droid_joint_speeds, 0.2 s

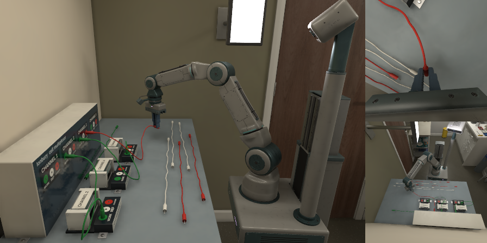R joints 39 30 11 79 -9 73 -74, 533 -301 87, -4 -4 -100, 74 -67 0, 11. Torso joints 369. Base. Camera 344 945 530, 4 -95 -32, -100 -5 2

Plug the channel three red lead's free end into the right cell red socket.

[0.18, -0.14, 0.12, 0.22, 0.57, -0.29, 0.18, 1.00, 0.000, 0.000, 0.000, 0.00]
